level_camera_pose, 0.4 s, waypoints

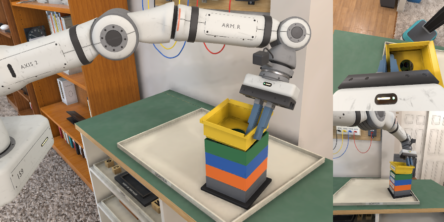R 160 351 624, -41 84 -36, -76 -9 65, 8. Camera 537, -4 41 91, 100 9 0
R540588406459584464424491565008

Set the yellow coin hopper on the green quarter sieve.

R540589405459582460424495565000
